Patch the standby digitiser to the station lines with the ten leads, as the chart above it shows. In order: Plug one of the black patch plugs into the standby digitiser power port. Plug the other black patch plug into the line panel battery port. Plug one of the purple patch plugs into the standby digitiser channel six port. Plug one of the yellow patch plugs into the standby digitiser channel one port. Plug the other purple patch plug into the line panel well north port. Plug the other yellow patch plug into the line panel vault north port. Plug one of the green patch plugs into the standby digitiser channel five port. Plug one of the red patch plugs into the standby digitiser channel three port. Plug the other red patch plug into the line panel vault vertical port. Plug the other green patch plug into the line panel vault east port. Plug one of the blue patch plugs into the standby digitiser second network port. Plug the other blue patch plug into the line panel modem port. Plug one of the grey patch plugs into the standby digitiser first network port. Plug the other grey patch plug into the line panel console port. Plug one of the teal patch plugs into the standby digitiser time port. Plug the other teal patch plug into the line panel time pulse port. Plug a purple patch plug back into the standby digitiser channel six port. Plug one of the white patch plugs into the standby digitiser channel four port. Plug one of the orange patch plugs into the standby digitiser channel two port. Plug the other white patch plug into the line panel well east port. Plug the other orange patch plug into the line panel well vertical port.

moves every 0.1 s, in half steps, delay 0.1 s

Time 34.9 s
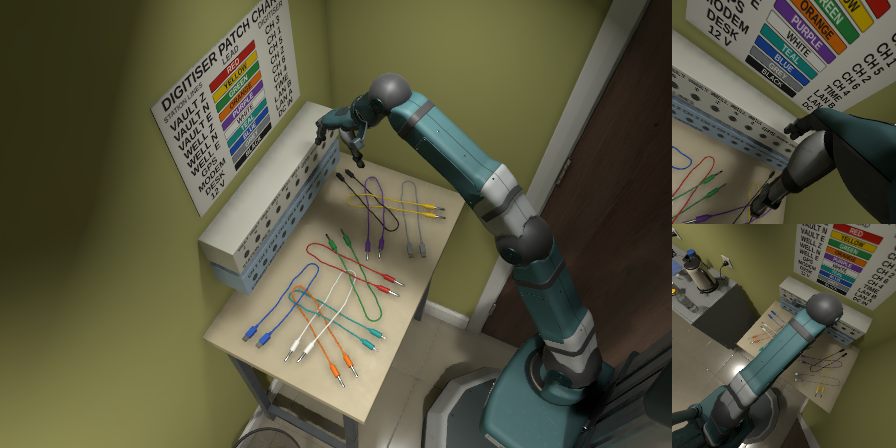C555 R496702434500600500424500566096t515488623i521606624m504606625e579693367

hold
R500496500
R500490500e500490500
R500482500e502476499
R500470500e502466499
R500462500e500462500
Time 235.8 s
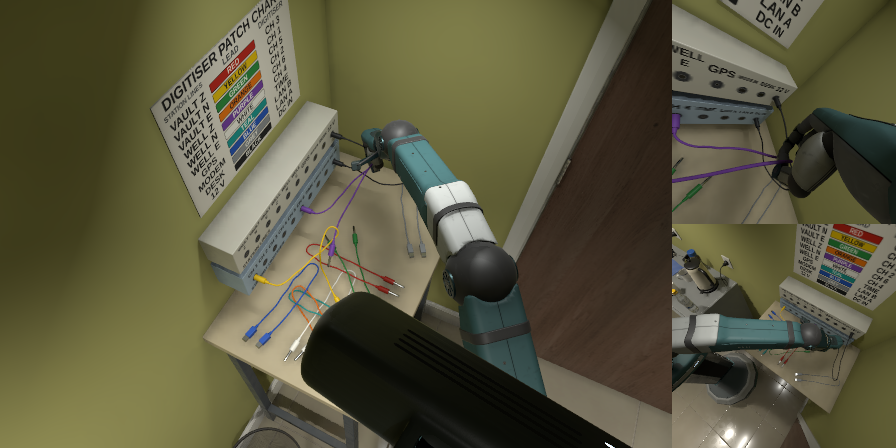C555 R514726447498600507477493597000t518540606i519550607m506545563e545662332

R497502543512500503500
R498502531508500502500
hold
R501500504
R500498500
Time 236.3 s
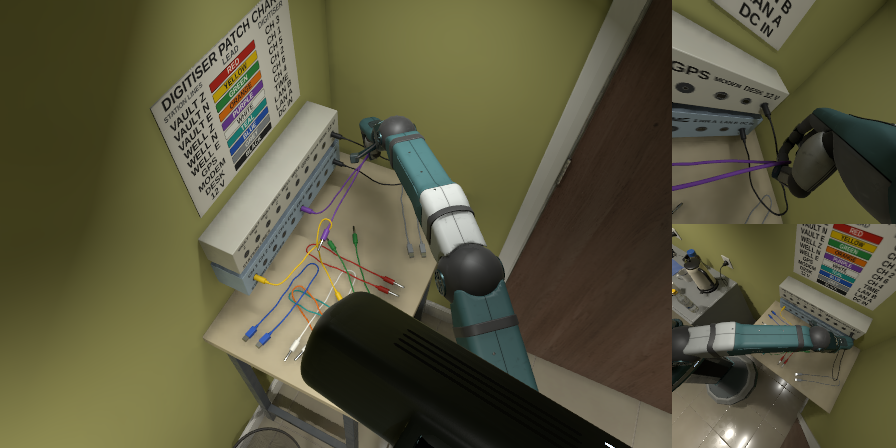C555 R513727456497599514477486596000t518540606i519550607m506545563e545668336

hold
hold
hold
hold
R503498503502502501500
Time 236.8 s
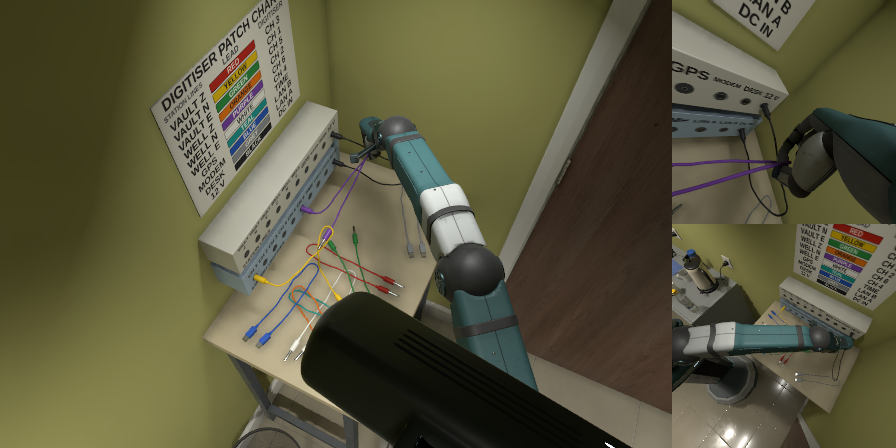C555 R513726456497599514477486596000t518540606i519550607m506545563e545669336

R505494505504502501500
R507492506506502502500
R507492504
R507492504504500501500
R508492508506500502500
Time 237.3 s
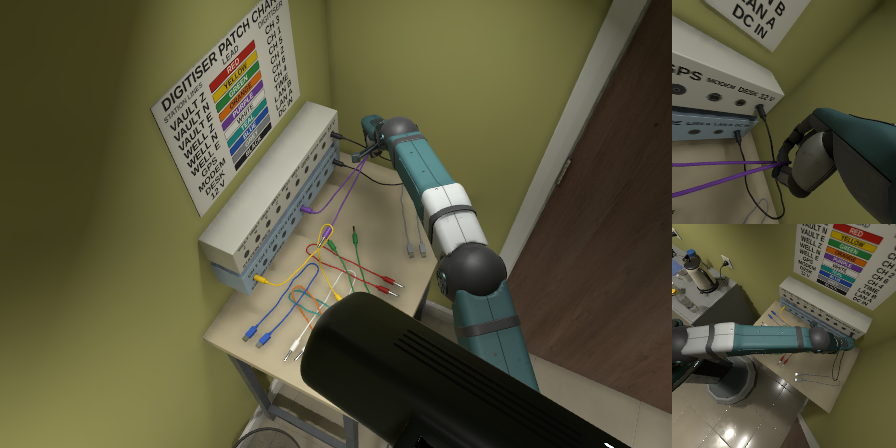C555 R514725457496598517479482596000t518540606i519550607m506545563e545667335

R508490508504502501500
R511490507504502501500
R511488507506500502500
R511486507506500502500
R501500498498500499500
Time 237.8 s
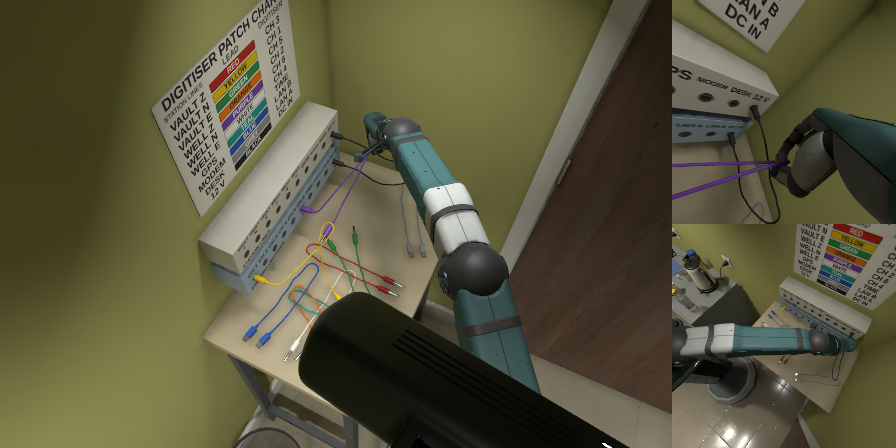C555 R515724459496598521479478595000t520539606i520549607m506545563e546667335

R499500496
Ri502492495
hold
hold
hold
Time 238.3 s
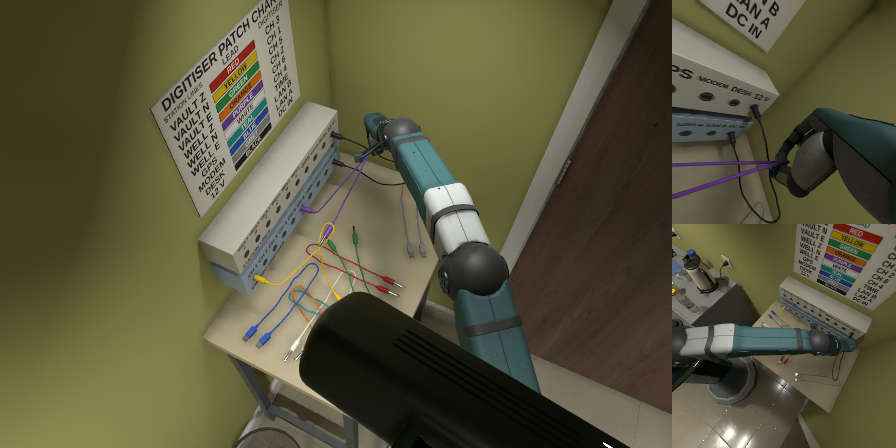C555 R515725459496598520479479596000t520539607i519549607m506545563e546667335

hold
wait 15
R499502496498500499500
R494512490
R488526484496498499500t500510495
R484540481494496498500
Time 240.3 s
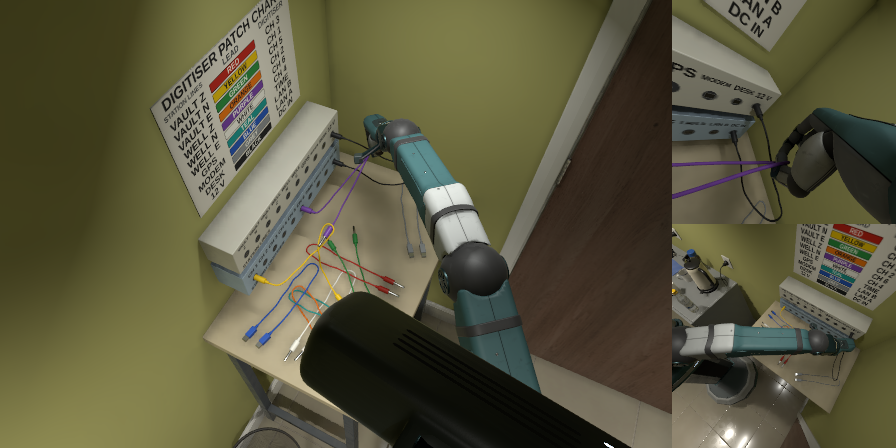C555 R515726458496598520479480596000t519539606i519549607m506545563e546667335

R482550481494498498500
R486554484496498499500
R491554485498498499500
R495554486498500499500
R499556489498500499500
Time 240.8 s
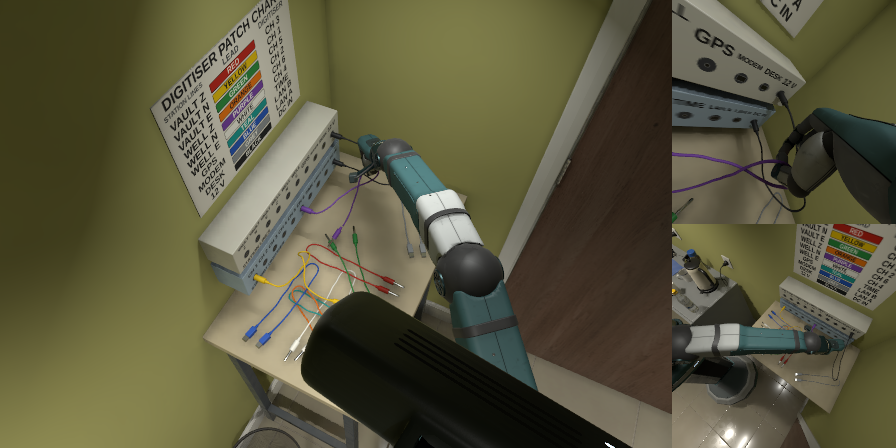C555 R512739453496599516477484596000t518540607i519549607m506545563e544668335

R500556492498500499500
R502556492
R504556493
R506556493
R506556493
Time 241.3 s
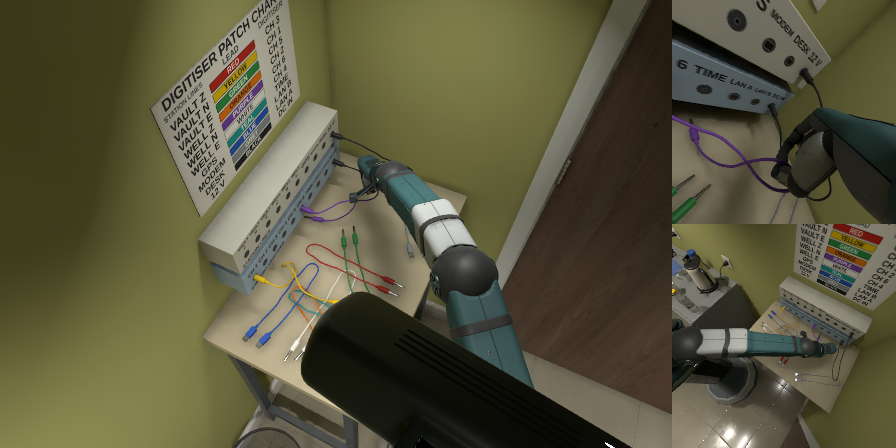C555 R512755451496599514476485596000t518540607i519549607m506545563e543672337

R506556493
R505554495
R505554495
R505550495500502500500
R503540495
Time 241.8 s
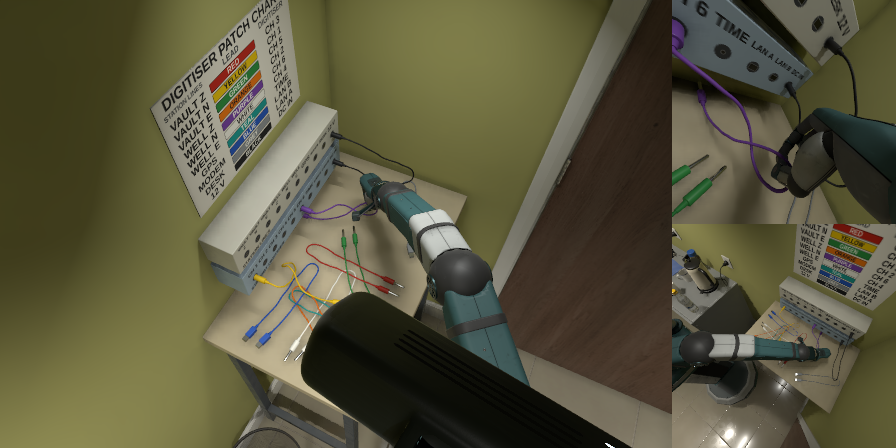C555 R513770449497599514477485596000t518540607i519549607m506545563e543679340

R503526497500500500500
R501514498
hold
hold
hold
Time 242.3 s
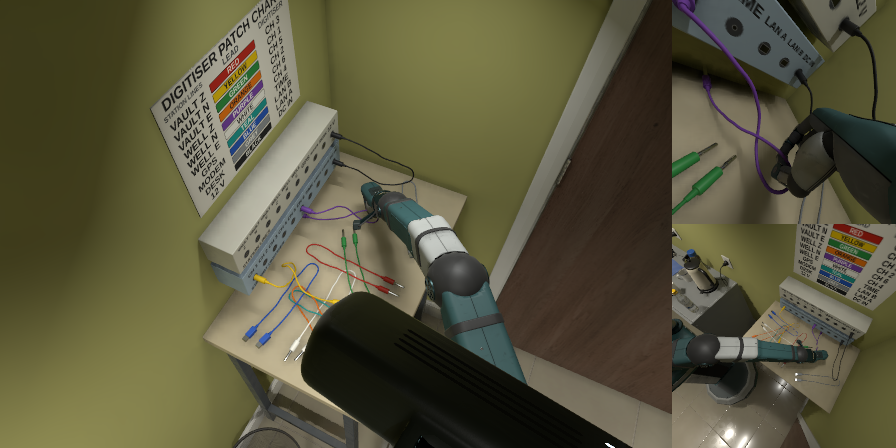C555 R514777448497599514477485596000t518540607i519549607m506545563e543683341

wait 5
R500502500
R498504499t500505497i501497496m500500501
Rt499494500i499510500m500500502
Rt498482501i498520501m500499506
Rt498481501i497522501m500499510
Rt499485501i498517500
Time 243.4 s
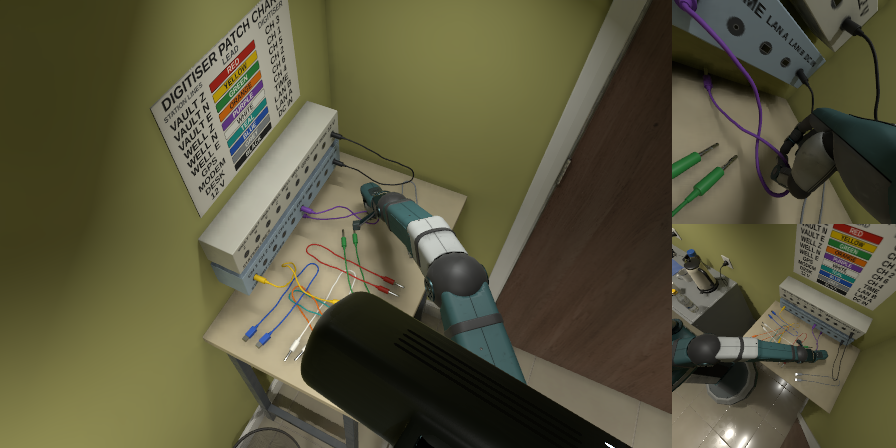C555 R513778448497599514477485596002t517535607i519558607m506545565e543683341

Rt500490500m500500506
Rt500494499
R501492498t500495498
R499486496
R498482493t499499499
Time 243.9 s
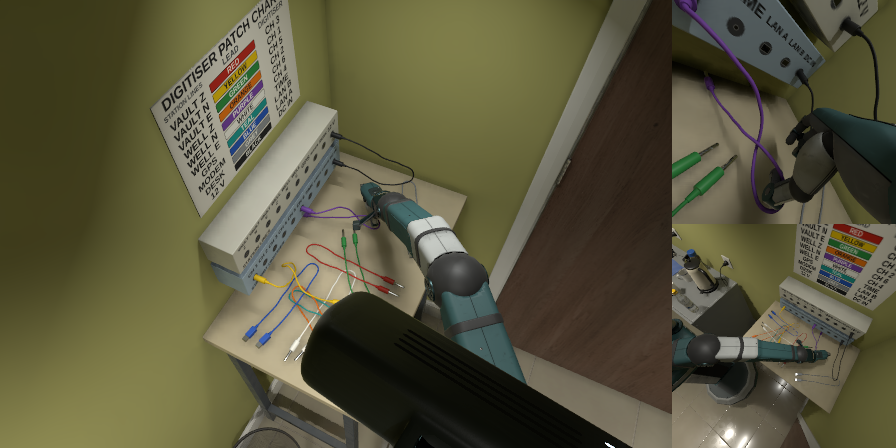C555 R513777448497599514477485596027t517517607i517575607m506544574e543683341

R498480491
R500468484496500499500
R501454473490500497500t500500499
R503446466486498496500
R505446466486498496500
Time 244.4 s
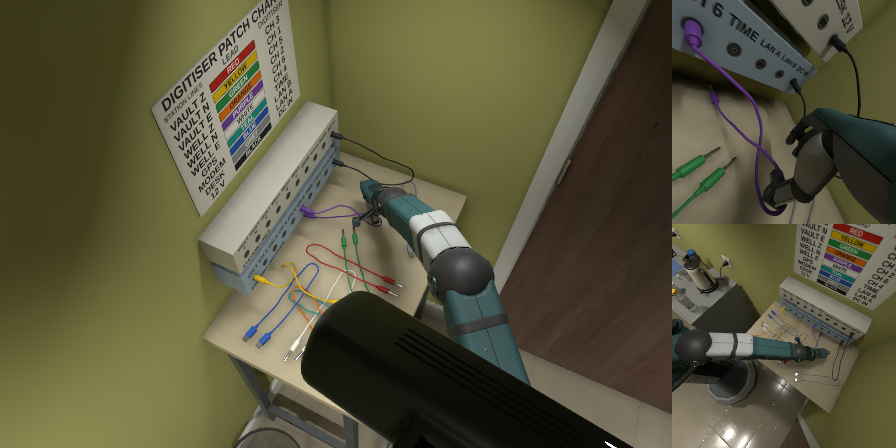C555 R513769444497599511477488597027t516517606i517575607m506544574e543674338

R504446468486500496500t500500499
R504450470486500496500
R501470480
R500490494496500499500
R500500500
